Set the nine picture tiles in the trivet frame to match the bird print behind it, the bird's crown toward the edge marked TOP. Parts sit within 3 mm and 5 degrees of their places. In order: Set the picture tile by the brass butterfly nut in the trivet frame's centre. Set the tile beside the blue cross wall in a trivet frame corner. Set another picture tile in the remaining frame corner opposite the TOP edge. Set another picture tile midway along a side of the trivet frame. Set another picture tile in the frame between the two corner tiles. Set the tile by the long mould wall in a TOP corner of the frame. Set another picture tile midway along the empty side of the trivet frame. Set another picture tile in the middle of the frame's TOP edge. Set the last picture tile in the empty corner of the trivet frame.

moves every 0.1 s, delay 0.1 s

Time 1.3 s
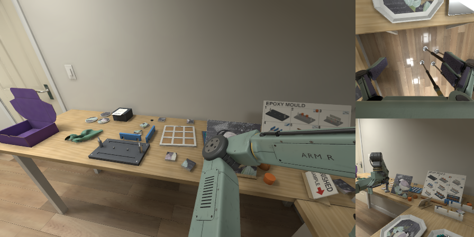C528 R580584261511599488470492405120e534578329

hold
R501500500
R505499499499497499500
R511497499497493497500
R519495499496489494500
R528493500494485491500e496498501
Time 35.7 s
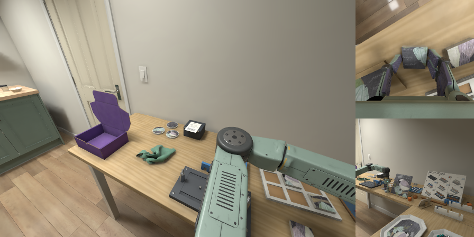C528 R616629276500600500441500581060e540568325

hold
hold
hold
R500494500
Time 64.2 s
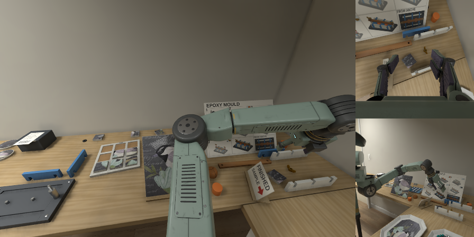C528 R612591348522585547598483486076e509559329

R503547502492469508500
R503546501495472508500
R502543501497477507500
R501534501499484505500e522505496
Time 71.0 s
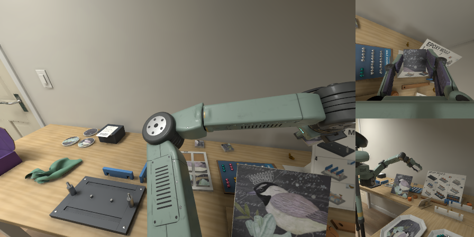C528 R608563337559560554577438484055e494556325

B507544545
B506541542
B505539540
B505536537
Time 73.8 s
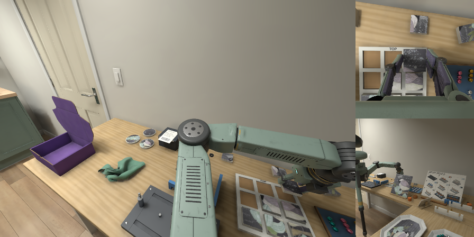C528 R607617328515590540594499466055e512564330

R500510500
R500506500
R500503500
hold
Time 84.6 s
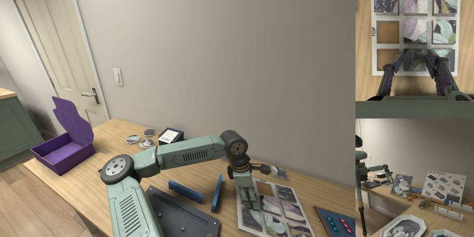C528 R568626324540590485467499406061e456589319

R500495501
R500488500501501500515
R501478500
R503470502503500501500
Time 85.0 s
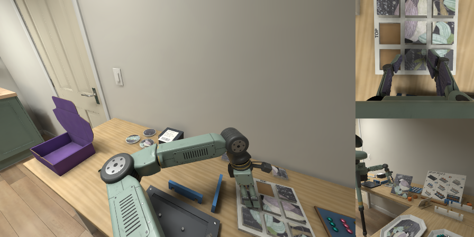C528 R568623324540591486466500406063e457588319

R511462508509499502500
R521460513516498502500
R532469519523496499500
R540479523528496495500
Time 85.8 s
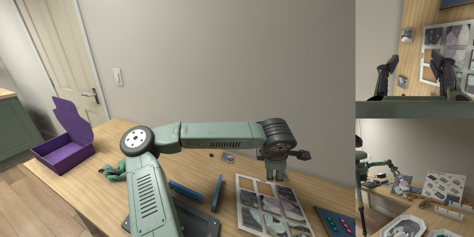C528 R593603339548582532475548416076e473566325

R554512532484506502500
R545519527475508507500
R535525521473507508500
R526529514477506507500
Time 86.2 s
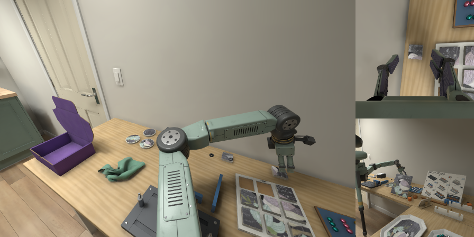C528 R614608351545589506466524409076e496572332

R516531508483505505500
R508527505489503503500
R503520503495501501500
R501512501
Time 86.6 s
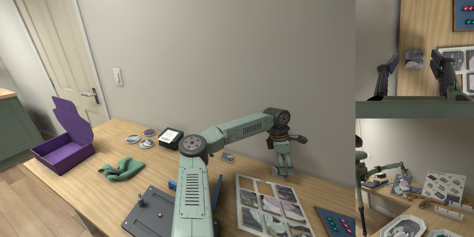C528 R620620354538591483459500409076e513580333

R500506500500500500500
hold
hold
hold
R499505500
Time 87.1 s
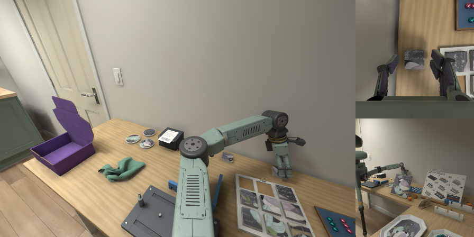C528 R620622354538591483459500409076e514582334

R499509500
R500512501
R500511501
R500509500
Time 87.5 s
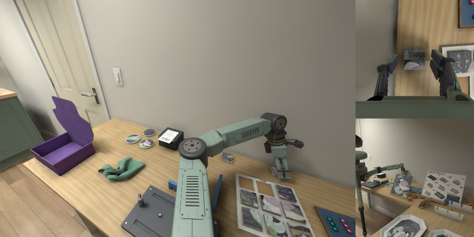C528 R620626354538591483459500409076e513584334

R500506500500500500470
R500504500
hold
R500501500
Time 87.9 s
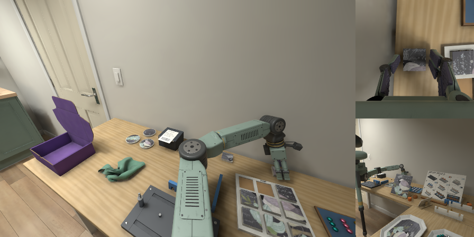C528 R620628354538591483459500409066e513585334

hold
hold
hold
hold
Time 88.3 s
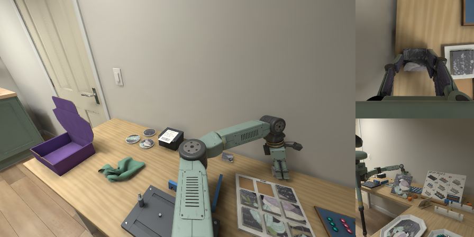C528 R620628354538591483459500409055e513585334

hold
R500501500
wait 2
R500496500
R500489500
R500479499501495501500
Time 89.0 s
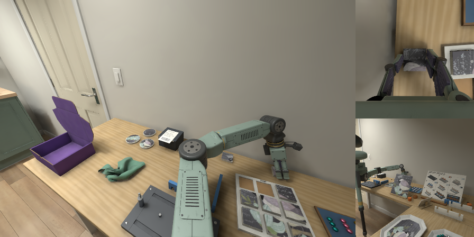C528 R620627354538591483459500409055e513584334

R498473497502489502500
R494470494504481502500
R489471491506474502500
R483475488505468501500
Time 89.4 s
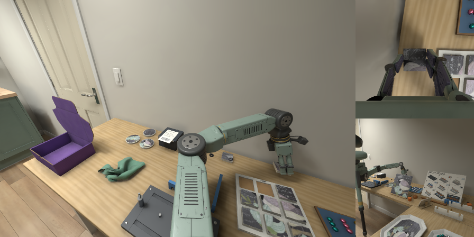C528 R619618353538592491473502404055e510577333

R478481485504464499500
R475488483501463498500
R475494482498463498500e480478492
R475497482497462497500
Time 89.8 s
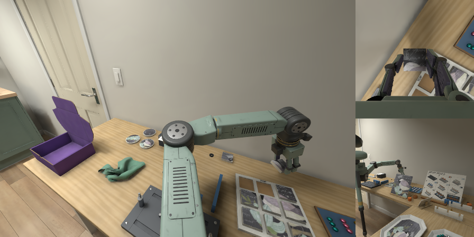C528 R611609347537592516522508403055e499564330

R474500483497462497500
R472503482497462497500e491493496
R473505482497463498500e496499499
R476510484498467499500e500502501
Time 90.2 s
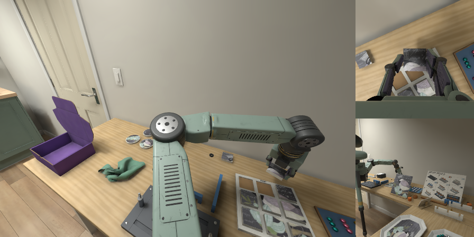C528 R600609340528591530569503428055e492557328

R480514486499472499500e502510504
R487519490500480499500e505513505
R493520495501487499500e505510504
R498516499
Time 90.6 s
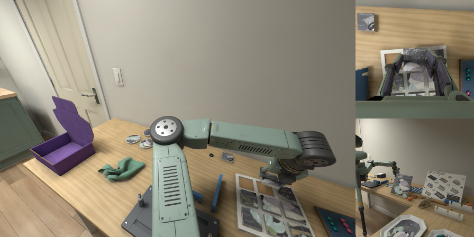C528 R591616334515591538593500462055e493561329

R499511499500498500500
R500506500
R500504500
hold
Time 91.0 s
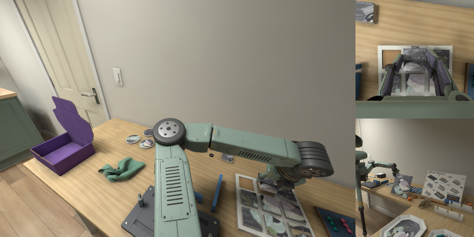C528 R590620334514591540594500466055e494563329

hold
hold
R501503499
R501507499501500499500
R501509499
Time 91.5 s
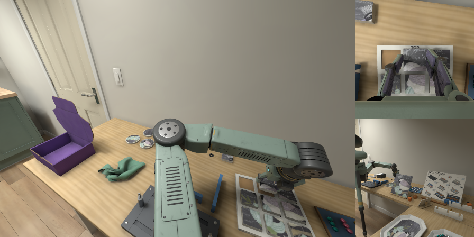C528 R591621334514591539594500466055e494563330

R500508500
R500506499
R500506500
R500505500
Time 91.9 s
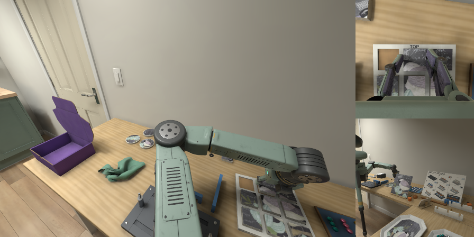C528 R591625334515590540594500466055e494565330

R500504500
hold
hold
R500502500500500501510
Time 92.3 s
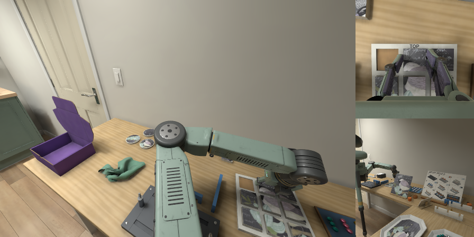C528 R591626334515590540594499466055e494565330

R500502500500500501506
R499501500
R499500500
R499495500
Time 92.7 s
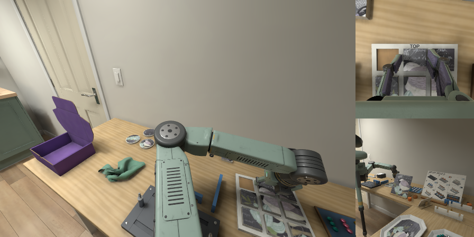C528 R591626334515590540594500466061e494565330

R500489500
R500479501
R498472503501500499515
R493464511503501495500
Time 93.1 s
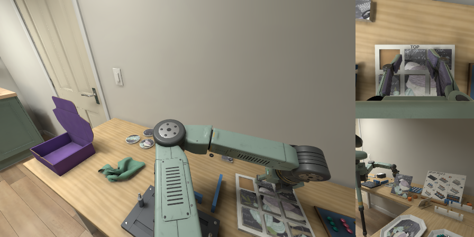C528 R590620334515590540594500466061e493562329

R487462521506502491500
R480470534510503489500
R475480545512503490500
R472490552510502495500
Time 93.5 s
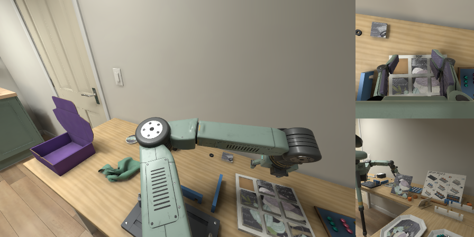C528 R586607342525585547593493463076e481561326

R471498555506501501500
R472507555500501506500
R475515552494501509500
R479524543490501509500
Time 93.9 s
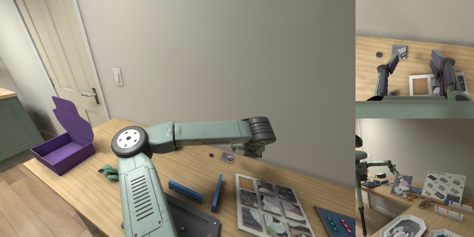C528 R574606364528580553591495460076e468565322

R486529530489501508500
R492530518491500506500
R496526509495500503500
R499517503498500501500
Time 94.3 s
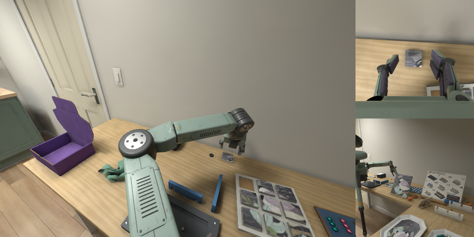C528 R568617379518590540591500459076e471569325

R499511501
hold
hold
hold
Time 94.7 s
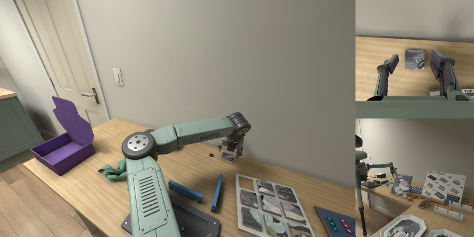C528 R567622380518591539591500459076e471572325

hold
R501505500500501500500
R501510500500502500500
R501512500500502501500
R500511500
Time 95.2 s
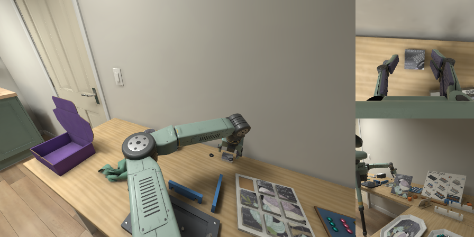C528 R567624380518590539591500458076e471573326

R500508500
R500506500500500499470
R500504500
R500503500
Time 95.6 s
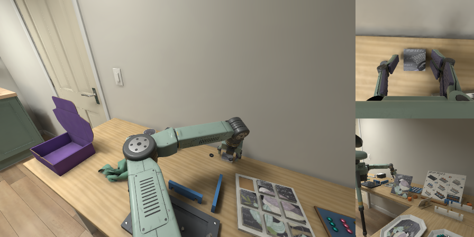C528 R567627380518591538590500457074e471575326

hold
hold
hold
R500495500
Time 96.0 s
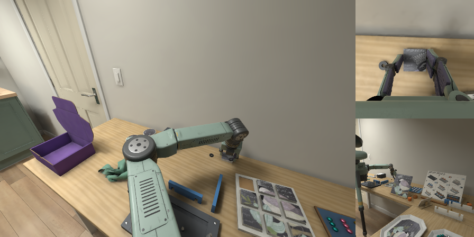C528 R567628380518590538590500457055e471575326

R500489499
R500479499
R501471496502500499500
R503464486506499497500
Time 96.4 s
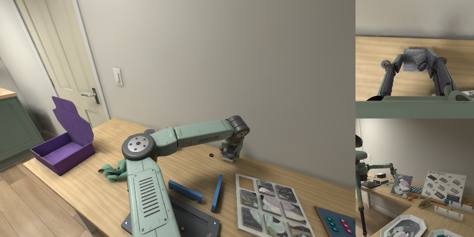C528 R567624379518590538590500457055e471573325

R506462474509497496500
R509469458507497495500
R512482447503497496500
R512495441498497499500
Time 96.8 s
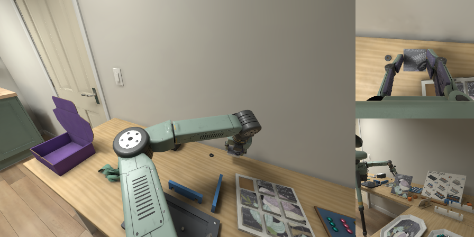C528 R570609369522585547592499460055e468565322

R511503441493496502500
R509513450491496505500
R506521463492497505500
R504525477495498504500
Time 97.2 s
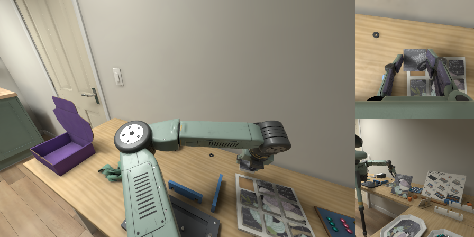C528 R574610346518588544594498465055e472560323

R501524490
R500517498
R500511499
R500505500
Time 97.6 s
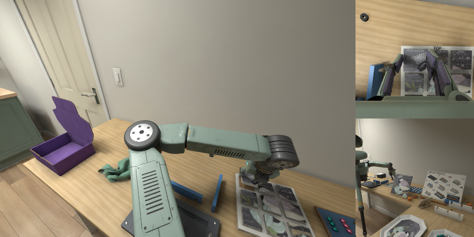C528 R574619340514591540594500467055e476562324

R500503500
hold
hold
hold
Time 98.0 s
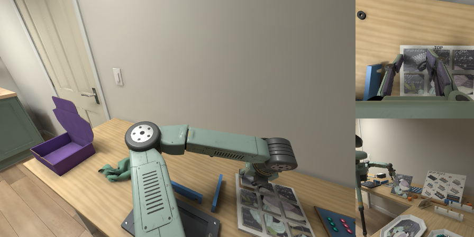C528 R574621340514591540594500466055e476563325

hold
R500500501
R500500503e500504501
R500502503
R500505503
R500507501
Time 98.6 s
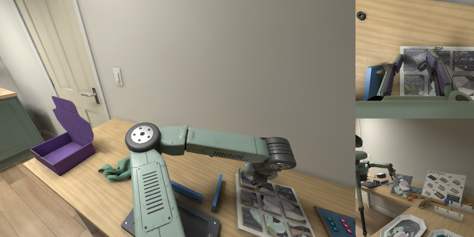C528 R574621341514591540594500466055e476564325

R500507500
R500507500
R500506500
R500505500
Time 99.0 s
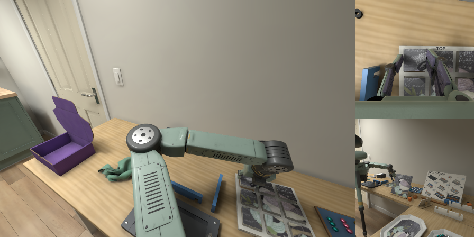C528 R574625341514591540594500466055e476565326

R500504500
hold
R500504500
hold
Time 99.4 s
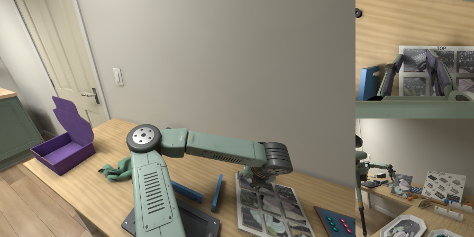C528 R575625341514590541594500467055e476566326

hold
R500503500499500501510
R500503501499500501506
R500501501499500500500
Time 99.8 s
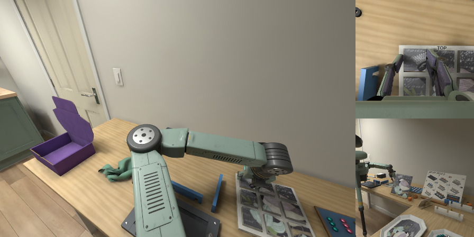C528 R574626341514590541594500467058e476565326

R499498501
R499493501
R500487500500500500529
R500477498
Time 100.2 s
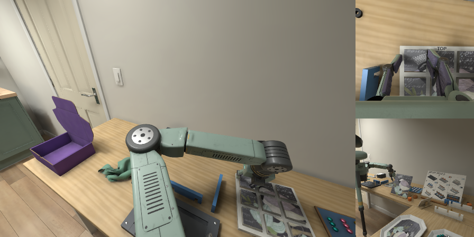C528 R574624341514591540594500467061e476565325

R500468496499500500500
R501457488498501498500
R502450479496501497500
R501445469494501498500
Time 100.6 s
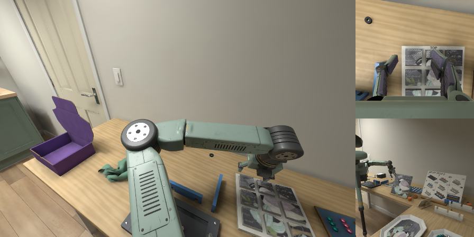C528 R574609337517591538594497466084e475560323

R501444461491501499500
R499444456489501501500
R498447456488500503500e514478495
R497452458489500503500
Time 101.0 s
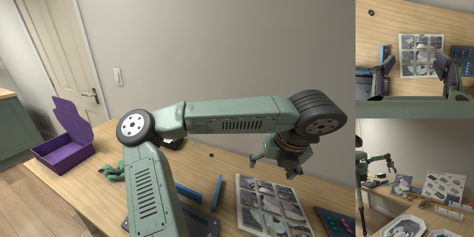C528 R574583319517596524594492466090e478548319

R496460465491500503500
R496467472494501502500
R496477479496500501500
R497485486
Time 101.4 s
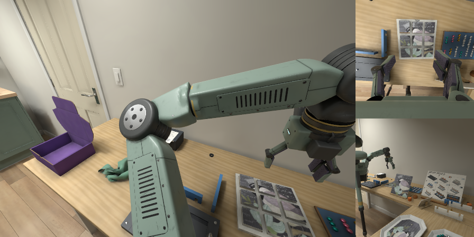C528 R572570308515598516593491465090e481543317

R498490492498500500500
hold
hold
hold
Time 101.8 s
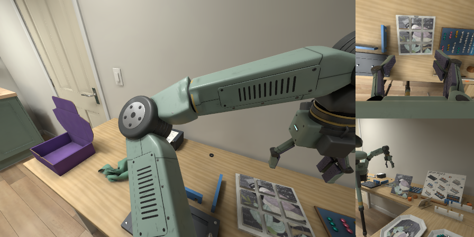C528 R572566305515598513593491466090e481540316

R501504503500502501472
R502509507500504501500
R503515512501508502500
R503520516501513503500
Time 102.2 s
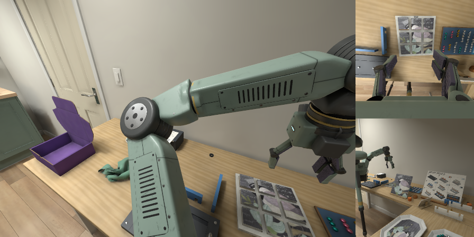C528 R572569307514598513592492462080e482542317

R503526521502519504500
R504530525503524504500
R503532527504529504500
R503531527505531504500e498525510
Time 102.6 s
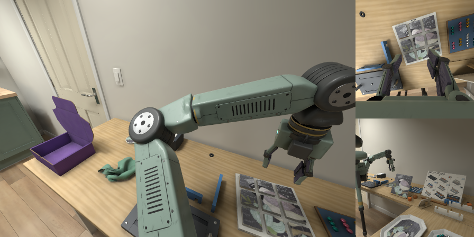C528 R574580316512598512577498436062e483550322

R502531526505533505500e495516505
R501532526504534506500
R500532525503534506500e496515504
R500533525502534506500e496510502
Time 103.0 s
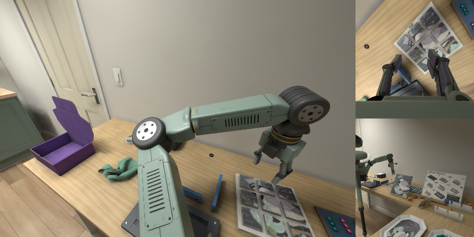C528 R575593327511599512539507408062e482560326

R499534524500533507500
R499535523498532508500
R500536520496529507500e508518507
R500533515495524506500e505506503
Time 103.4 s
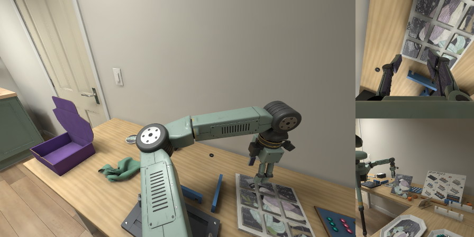C528 R574608337505600507492507401062e483566328

R499527510496517504500e504503502
R499523506498512503500
R500516503499508502500
R501510501
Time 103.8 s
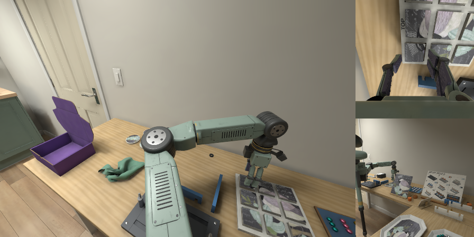C528 R574620341500600501469501405062e485570329

R500505500500502500500
hold
hold
hold
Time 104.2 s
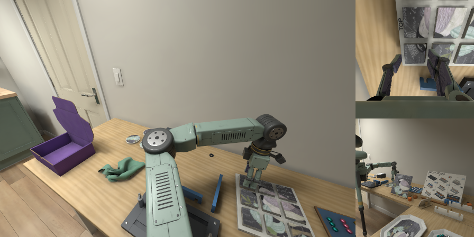C528 R574621341500600501466501406062e485571330

hold
hold
R500499500
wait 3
R501504500499500500500
R501509500
